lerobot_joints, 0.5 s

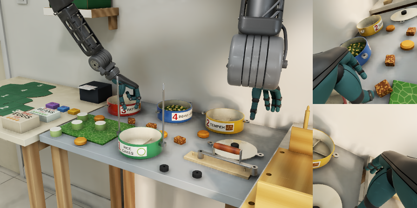R joints -33 14 -24 121 -22 -53 35, 300 -141 902, 0 0 -100, 100 0 0, 96, tips 15 -12 123, 21 106 124, 4 106 125, -13 107 122. L joints -44 69 -24 99 -8 13 52, 175 367 829, -7 -17 -98, -80 60 -4, 17, tips 15 -24 125, 15 -69 125, 7 -43 74, -10 -40 66. Torso joints 566. Base. Camera -697 -626 1294, 68 66 -33, 70 -72 0
{"right_j1.pos": -33.4, "right_j2.pos": 14.5, "right_j3.pos": -23.5, "right_j4.pos": 120.9, "right_j5.pos": -22.0, "right_j6.pos": -52.9, "right_j7.pos": 35.2, "right_grip.pos": 100, "right_thumb_x.pos": 15.0, "right_thumb_y.pos": -12.0, "right_thumb_z.pos": 123.1, "right_index_x.pos": 21.1, "right_index_y.pos": 105.7, "right_index_z.pos": 124.2, "right_middle_x.pos": 4.0, "right_middle_y.pos": 106.3, "right_middle_z.pos": 125.3, "right_ring_x.pos": -12.5, "right_ring_y.pos": 106.7, "right_ring_z.pos": 121.6, "left_j1.pos": -43.9, "left_j2.pos": 69.3, "left_j3.pos": -24.4, "left_j4.pos": 98.8, "left_j5.pos": -8.3, "left_j6.pos": 13.1, "left_j7.pos": 51.7, "left_grip.pos": 18, "left_thumb_x.pos": 15.4, "left_thumb_y.pos": -24.3, "left_thumb_z.pos": 124.5, "left_index_x.pos": 14.8, "left_index_y.pos": -69.1, "left_index_z.pos": 125.4, "left_middle_x.pos": 6.7, "left_middle_y.pos": -43.2, "left_middle_z.pos": 74.0, "left_ring_x.pos": -9.8, "left_ring_y.pos": -40.4, "left_ring_z.pos": 66.0, "t1.pos": 565.8, "forward.pos": 0.0, "left.pos": 0.0, "turn_left.pos": 0.0}

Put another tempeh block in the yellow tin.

{"right_j1.pos": -33.5, "right_j2.pos": 14.5, "right_j3.pos": -23.5, "right_j4.pos": 120.9, "right_j5.pos": -22.1, "right_j6.pos": -52.9, "right_j7.pos": 35.2, "right_grip.pos": 100, "right_thumb_x.pos": 14.9, "right_thumb_y.pos": -12.0, "right_thumb_z.pos": 123.1, "right_index_x.pos": 21.1, "right_index_y.pos": 105.6, "right_index_z.pos": 124.3, "right_middle_x.pos": 3.9, "right_middle_y.pos": 106.3, "right_middle_z.pos": 125.3, "right_ring_x.pos": -12.6, "right_ring_y.pos": 106.7, "right_ring_z.pos": 121.6, "left_j1.pos": -42.5, "left_j2.pos": 67.6, "left_j3.pos": -26.1, "left_j4.pos": 98.2, "left_j5.pos": -9.2, "left_j6.pos": 12.3, "left_j7.pos": 51.3, "left_grip.pos": 24, "left_thumb_x.pos": 14.4, "left_thumb_y.pos": -20.3, "left_thumb_z.pos": 124.5, "left_index_x.pos": 14.8, "left_index_y.pos": -73.1, "left_index_z.pos": 125.4, "left_middle_x.pos": 6.6, "left_middle_y.pos": -43.6, "left_middle_z.pos": 73.7, "left_ring_x.pos": -9.8, "left_ring_y.pos": -40.4, "left_ring_z.pos": 66.1, "t1.pos": 565.8, "forward.pos": 0.0, "left.pos": -0.1, "turn_left.pos": 0.0}
